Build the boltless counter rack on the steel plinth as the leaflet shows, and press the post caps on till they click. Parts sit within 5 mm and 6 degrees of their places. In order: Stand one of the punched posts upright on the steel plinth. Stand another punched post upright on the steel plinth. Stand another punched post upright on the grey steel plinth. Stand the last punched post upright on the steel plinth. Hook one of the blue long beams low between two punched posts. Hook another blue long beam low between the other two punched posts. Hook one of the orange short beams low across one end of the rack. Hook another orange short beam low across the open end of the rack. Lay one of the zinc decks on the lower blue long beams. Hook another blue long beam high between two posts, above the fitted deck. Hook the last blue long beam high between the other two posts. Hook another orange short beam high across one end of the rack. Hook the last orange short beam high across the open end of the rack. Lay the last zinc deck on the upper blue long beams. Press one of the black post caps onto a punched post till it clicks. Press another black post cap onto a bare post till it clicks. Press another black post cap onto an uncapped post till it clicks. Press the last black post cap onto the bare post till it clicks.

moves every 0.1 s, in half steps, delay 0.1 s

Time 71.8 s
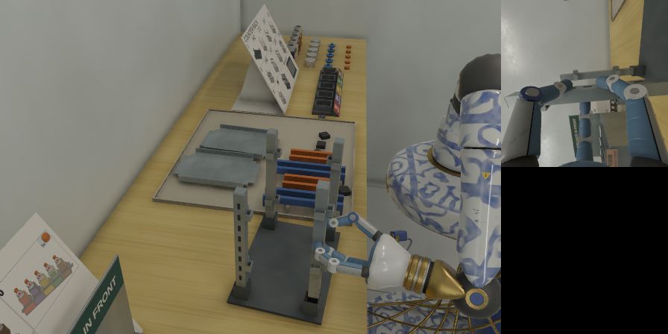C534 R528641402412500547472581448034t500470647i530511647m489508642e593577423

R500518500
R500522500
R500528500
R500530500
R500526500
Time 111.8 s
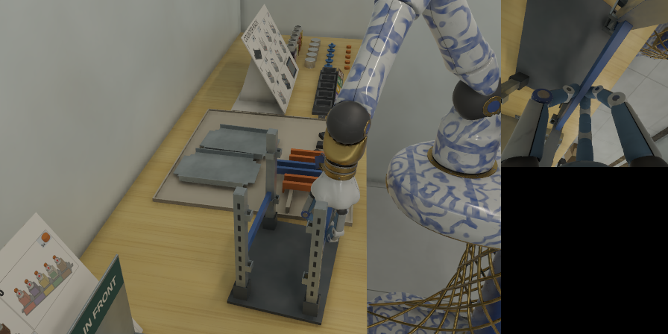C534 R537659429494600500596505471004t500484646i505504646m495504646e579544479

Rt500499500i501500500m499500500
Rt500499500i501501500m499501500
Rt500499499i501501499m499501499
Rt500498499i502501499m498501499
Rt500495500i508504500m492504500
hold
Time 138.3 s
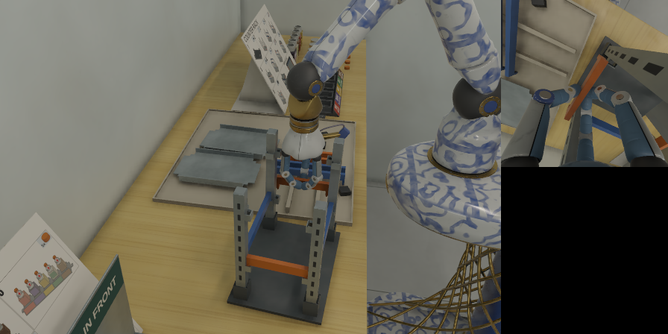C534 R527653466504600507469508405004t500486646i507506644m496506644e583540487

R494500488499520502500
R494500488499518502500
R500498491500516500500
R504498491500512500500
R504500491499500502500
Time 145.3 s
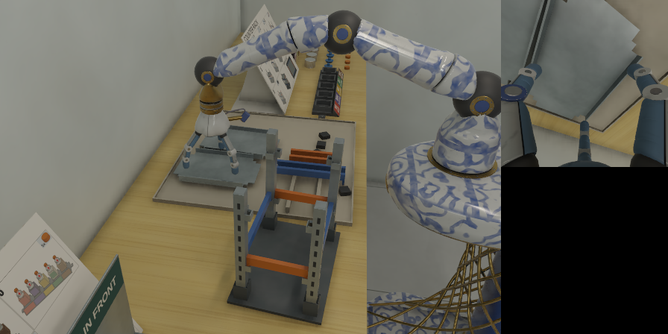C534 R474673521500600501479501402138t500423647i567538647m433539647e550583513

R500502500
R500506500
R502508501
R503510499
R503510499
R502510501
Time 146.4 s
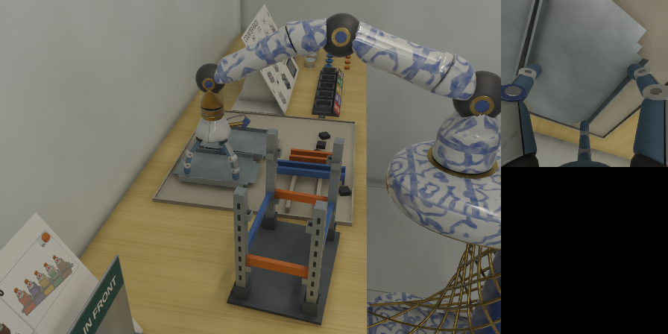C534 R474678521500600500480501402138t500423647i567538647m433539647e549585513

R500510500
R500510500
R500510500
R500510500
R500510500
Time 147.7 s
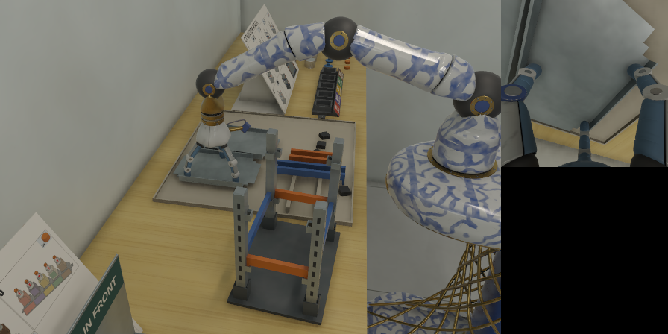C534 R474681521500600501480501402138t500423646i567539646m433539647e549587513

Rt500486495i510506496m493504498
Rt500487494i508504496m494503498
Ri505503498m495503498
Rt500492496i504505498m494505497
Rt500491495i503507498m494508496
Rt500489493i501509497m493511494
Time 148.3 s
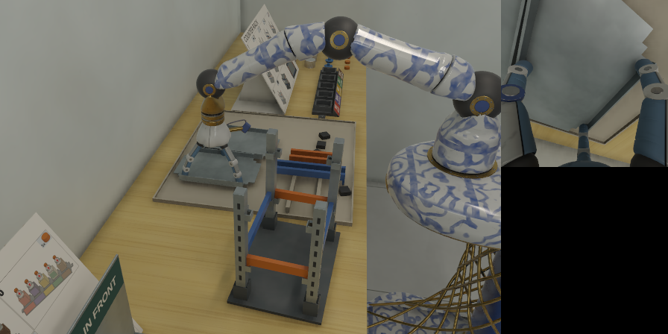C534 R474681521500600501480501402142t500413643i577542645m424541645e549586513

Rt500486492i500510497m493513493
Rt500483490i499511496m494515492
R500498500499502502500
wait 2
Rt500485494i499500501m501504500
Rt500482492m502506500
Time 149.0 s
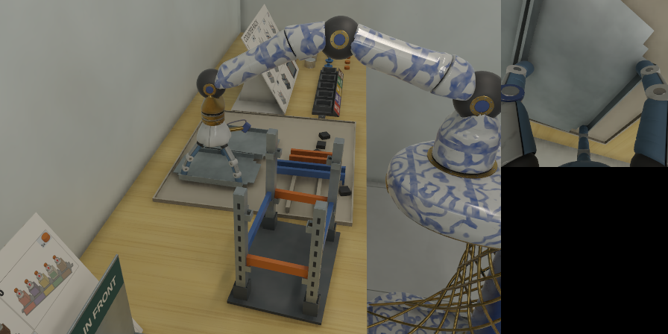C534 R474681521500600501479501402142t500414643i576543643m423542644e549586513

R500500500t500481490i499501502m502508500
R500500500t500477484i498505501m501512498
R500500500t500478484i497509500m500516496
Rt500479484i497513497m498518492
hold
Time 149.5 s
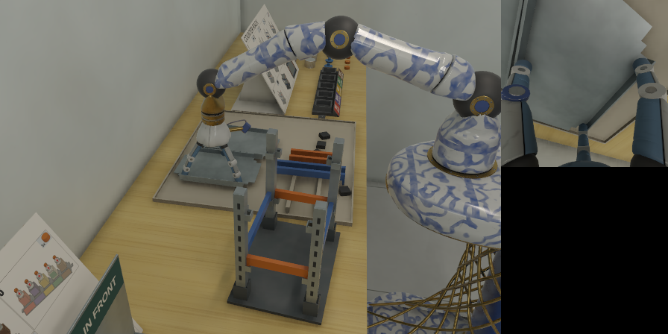C534 R474681521500600500478500402142t500411644i576539646m425540646e549586513

hold
R501486498
R501470498500498500500t500488495i500505498m497505499
R500450500t500486494i502507497m499504500
R500434500i503510495m500504500
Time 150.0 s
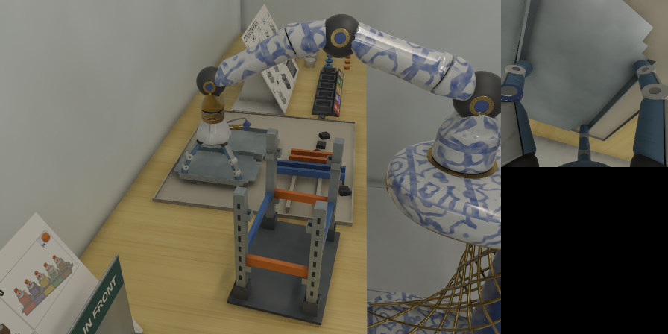C534 R474677521500600500479500402142t500412643i574541645m425541645e550583513

R506426496500496500500t500484491i505513494m497509497
R512418493500492500500t500480487i506515492m496512495
R526408488500482500500t500475483i507517492m495515493
R540402481501472498500
R548398479501468498500t500491495i503503500m498504498
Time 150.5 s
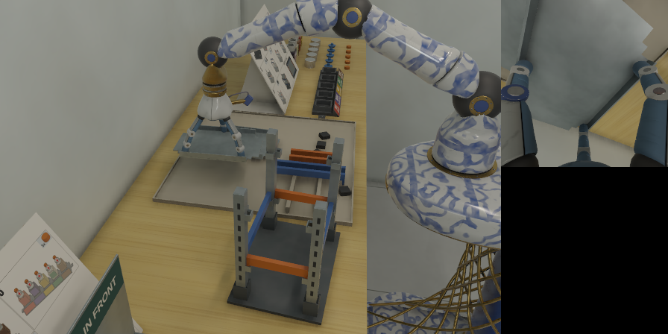C534 R478655519499600500489500401142t500412645i573541644m425541645e558567512

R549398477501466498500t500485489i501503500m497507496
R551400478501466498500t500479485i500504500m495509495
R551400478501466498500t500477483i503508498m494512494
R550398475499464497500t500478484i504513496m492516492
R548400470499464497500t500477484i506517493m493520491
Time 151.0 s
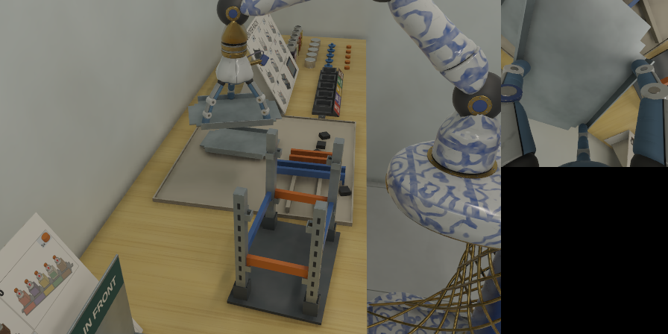C534 R491628512499600501521501402142t500410641i574539646m426539645e573549510

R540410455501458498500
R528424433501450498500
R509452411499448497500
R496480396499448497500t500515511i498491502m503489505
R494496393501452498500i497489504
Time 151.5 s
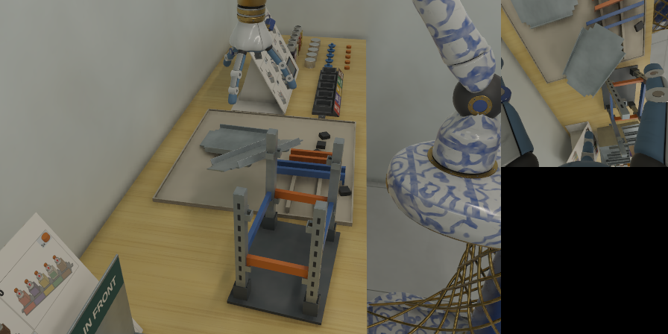C534 R498609495500600501561500420142t500388626i579555640m419558637e578544503

R499500433500472500500
Rt500506504
hold
R499500502
hold
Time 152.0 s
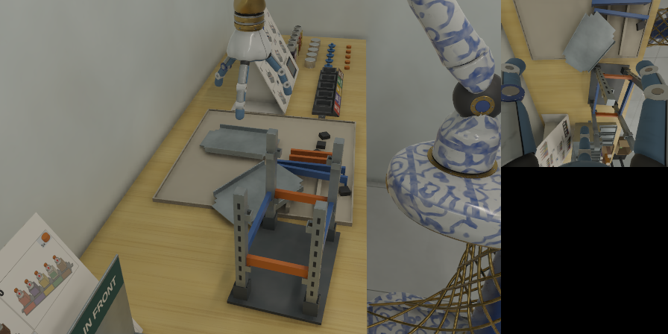C534 R498609483500600501574500432142t500406640i576544644m423545643e577545501

R502510501t500516507i492495503m509494503
R506540505503502499500t500518509i487492506m514492506
R510568507505504498500t500510505i495497502m505497502
R511584505505506498500t500506502i494497502m506496502
R511582505505506498500t500516504i478488504m522487504
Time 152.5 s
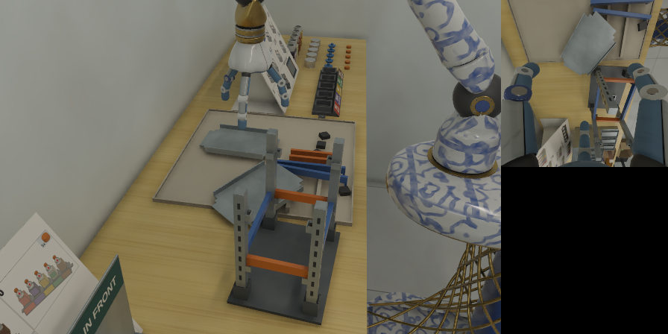C534 R499619484501600503572501431141t500420647i567538648m433539647e577545501

R509558504t500501500i500500499m500500499
R505538503503502499500t500507502i490494502m510494502
R506540505t500492497i512507496m488507496
R506560505503502499500
R510586507504504497500
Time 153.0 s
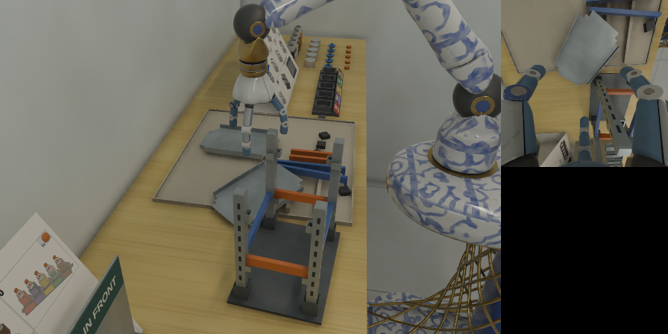C534 R501635485503600506570502429126t500426648i560535649m440535649e574547502

R514604507505506498500
R514612507505506498500
R514606507505506498500
R512590508504504500500
R509564504503504499500
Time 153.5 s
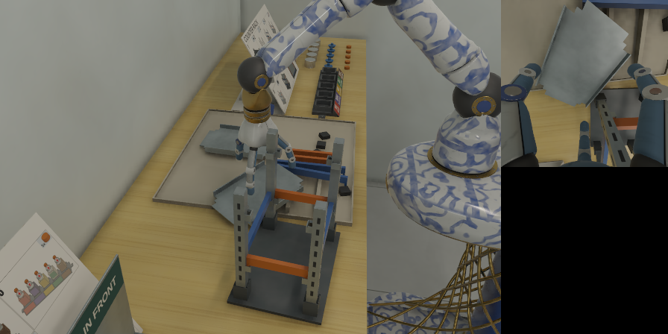C534 R505663487506599510567503425139t500422647i567539647m433539646e565556501

R505532503
hold
hold
hold
hold
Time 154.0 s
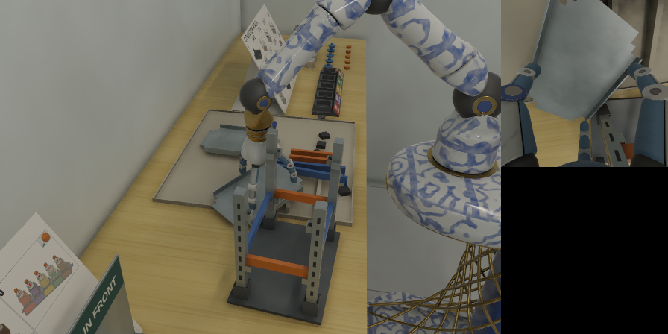C534 R506670488507599511566504425140t500422647i567539647m433539646e563557501

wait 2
R500500500t500501500m501500500
R500506500502500501500
R501510498
R501510498
R502510501
R502510501
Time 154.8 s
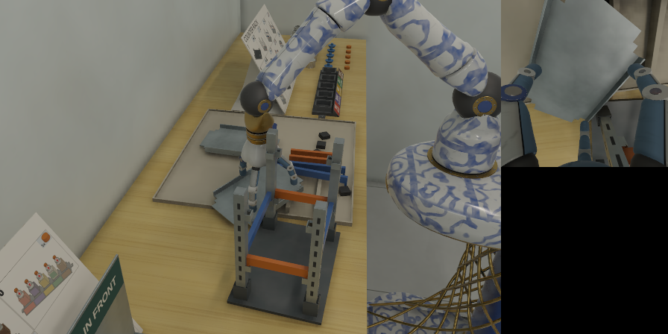C534 R506672487507599512566505425138t500423647i567539647m434539646e562558500

R500512500
R499512502
R501510503
R502508501
R502510501
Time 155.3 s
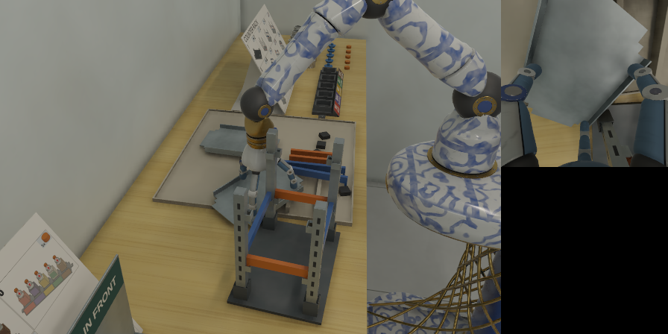C534 R506675488507599512565505425138t500423647i567539647m434539646e561560500

R502512501
R501510503
R499510502
R500510500
R500500500i499499500m499500500
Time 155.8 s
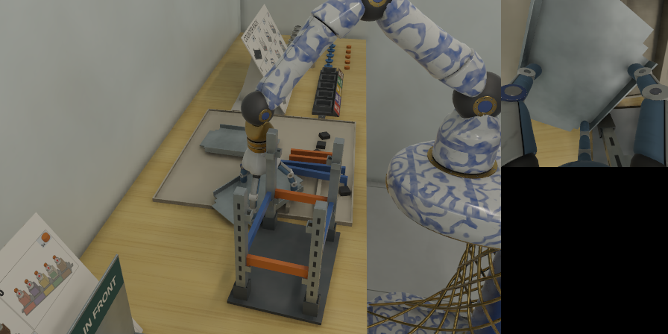C534 R506677488507599512565505425139t500423647i568539646m434539646e560561500

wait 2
Ri499500501
Rt500501500
hold
Rt500495500i506504499m494504499
Rt500485495i510506496m491505497
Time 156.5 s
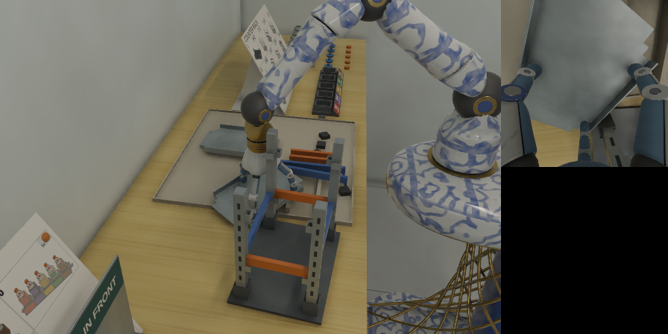C534 R506677488507599512566505425139t500423647i567539647m433539646e560561500

Rt500485494i513507494m491505497
Rt500485492i512506494
Rt500487492i507505496
Ri504506497m498503498
Rt500487492i499507498m499506498
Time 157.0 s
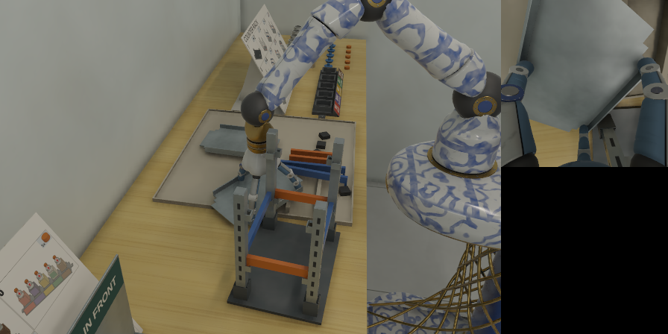C534 R506677488507599512566504425142t500413643i580542643m424541644e560561501

R500498500t500486492i495509498m500508497
Rt500485492i493511498m500511497
Rt500483492i490512499m501513497
hold
hold
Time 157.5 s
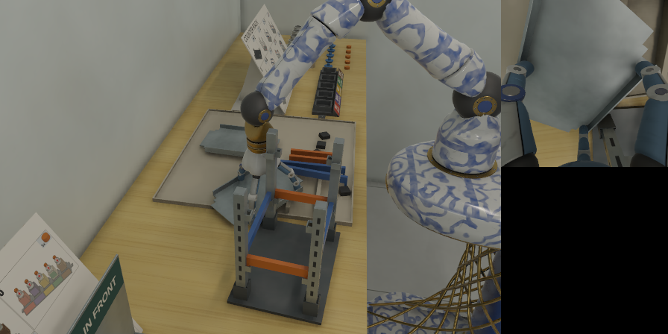C534 R506677488507599512566504425142t500414644i573544644m424542644e560561500

R499490502499500502500
R496480505
R493472505
R491466509497500501500
R489448515494500504500
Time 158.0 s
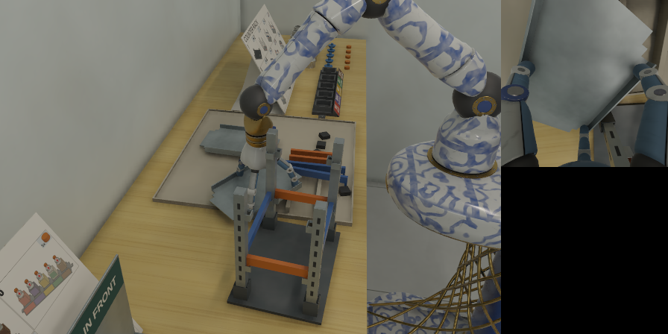C534 R505672489506599511566504425142t500415645i571544644m424543644e562559502

R488436521490500506500
R488430521491500505500
R489428519492498503500
R490414511494496504500
R496398509496496503500
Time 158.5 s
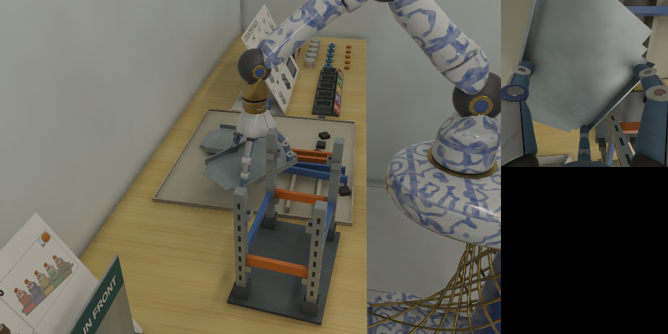C534 R501652494501600503567501425142t500415645i570544644m425543644e571551507

R500388504500494500500
R500386500500494500500
R500384500500494500500
R501386498500492500500t500505503i508492501m498492502
R502392492499492497500t500508505
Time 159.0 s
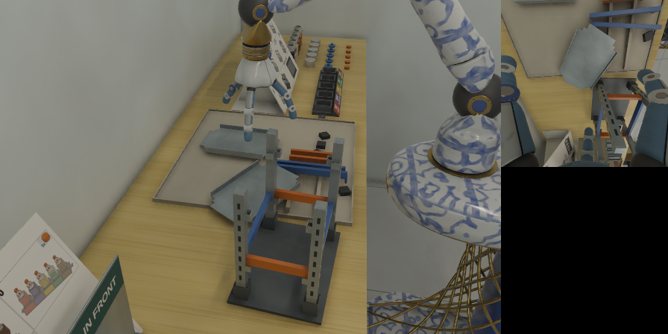C534 R501621494500600502571502430142t500398636i570552642m425552642e581543506

R503434490499494497500
R500478496m500497501
hold
R500502500
hold
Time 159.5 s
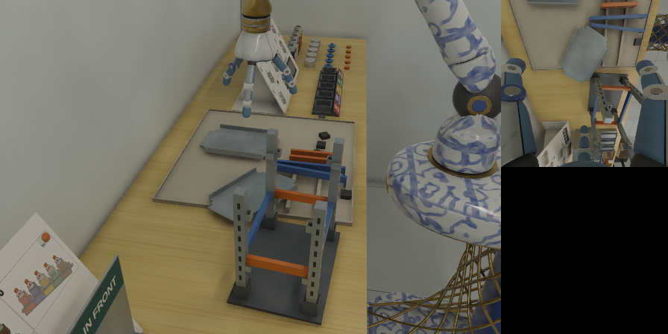C534 R501612493501600502573501431142t500405640i576544644m424544644e581542505

R500508500t500517507i492495503m509495503
R500532500498500499500t500519509i487493506m513492506
R501560498496500498500t500511505i495498502m505498502
R501584498496500498500t500506502i494497502m505497502
R501596498496500498500t500516504i478487505m522487505
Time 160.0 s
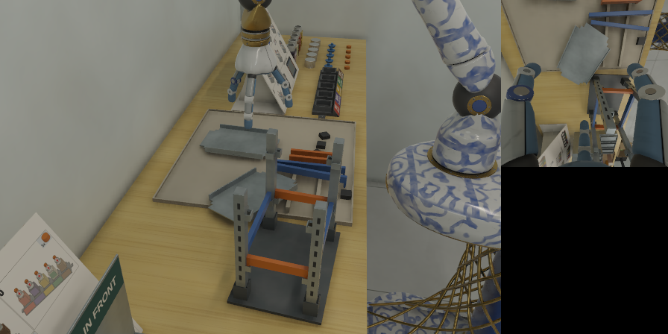C534 R502625493502600500573498431141t500421647i568539648m432539648e579544506

R502600496495502497500t500532505i458475503m542475503
R504600497495502497500t500497498i504502497m496502497
R504602497495500496500
R503600495494500495500i527516494
R502600496
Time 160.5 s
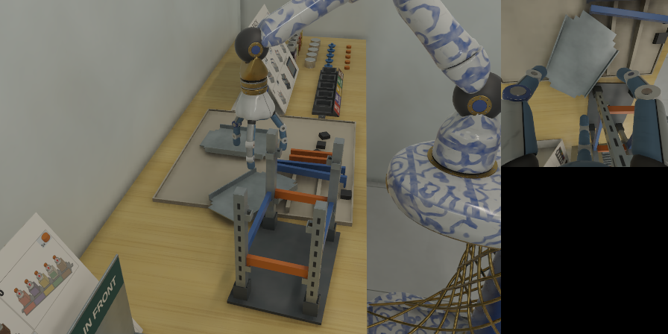C534 R502653491507600495572492431132t500424647i563536648m437536648e570553510

R500594500496500498500
R500578500t500499500
R500556500t500500499
R503526499t500501500
hold
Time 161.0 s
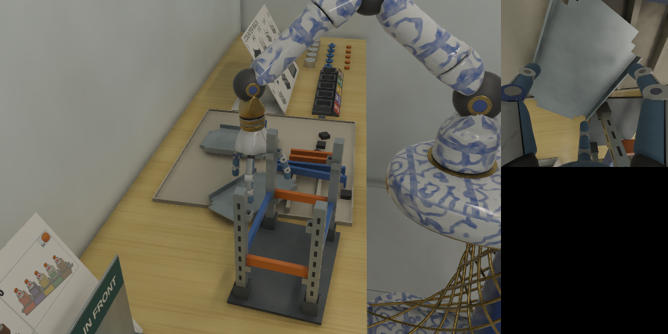C534 R503671491508599493572490431139t500422646i567539646m433538646e562561512

hold
R499500502
Rt500499500
hold
R500498500
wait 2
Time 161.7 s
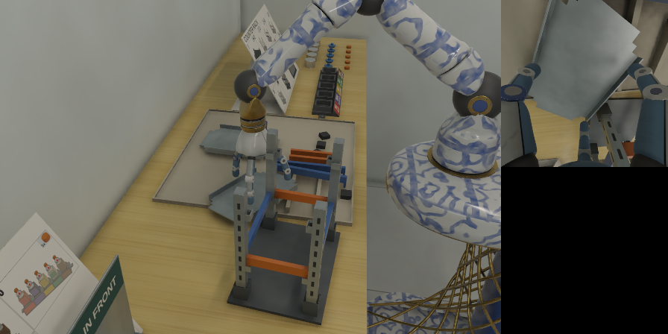C534 R503671491508599493572490431140t500422647i567539646m433538646e563561512

Rt500501500i499500500m501500500
R500502500
R503508499498500499500
R503510499t500501500
R503510499
R503510499
R501510498
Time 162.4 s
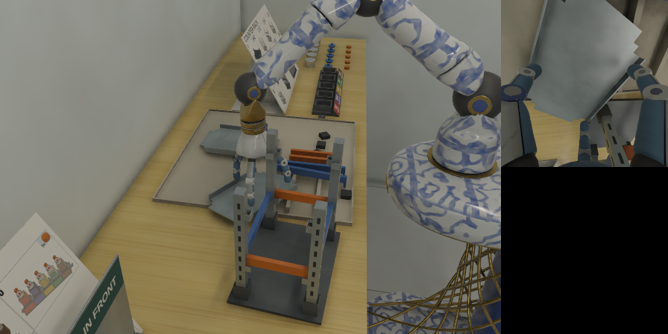C534 R503673491508599493572489432137t500423647i566539646m434538646e562562512

R500512500
R500512500
R503510499
R503510499
R501510498
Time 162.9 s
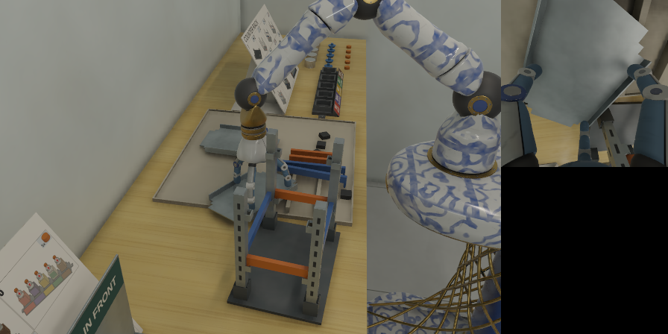C534 R504676491508599493572489432137t500423647i566539646m434538646e561564512

R501510498
R501510498
R500510500
R500508500
R500500500
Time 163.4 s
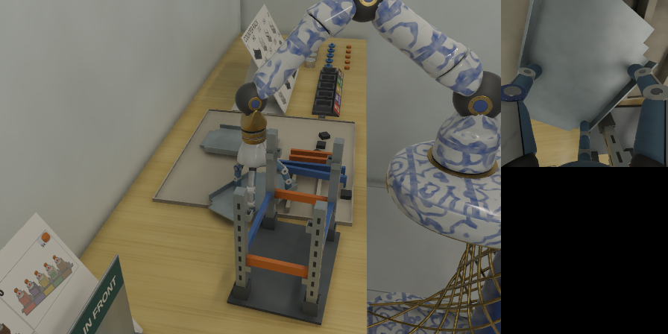C534 R504678491508599493572489431138t500423647i567539646m434538646e560565512

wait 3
Rt500499500i500499501
hold
R502500501t500488497i508505498m494503499
Rt500489496i511507495
Rt500490496i514509493m494504499
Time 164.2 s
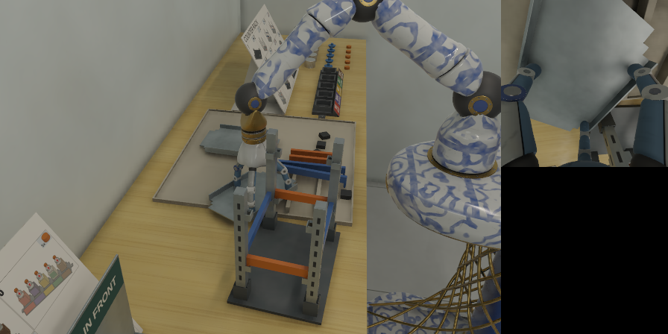C534 R504678491508599493572489432142t500417645i570541646m431540646e560565512

Rt500492496i509505495m495503498
Rt500496498i506505496
Rt500498499i503505497m496502498
R500498500500502500500i500506499m495504497
Ri497506500m494505497
Rt500496499i494505502m496506498
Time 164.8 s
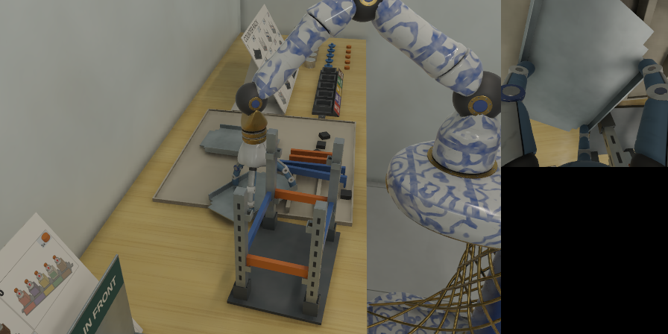C534 R504678491508599493572489431142t500415644i578545642m424543644e560564512

Rt500494498i492503502m497507498
hold
hold
R498496499
R498492499
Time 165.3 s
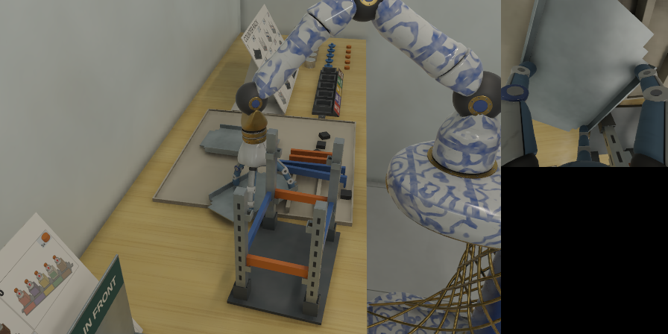C534 R504678491508599493572489431142t500416645i571546645m423543645e560564512

R496490498
R496488498
R496488498
R497488501
R497492501t500493497i507498498m500499499
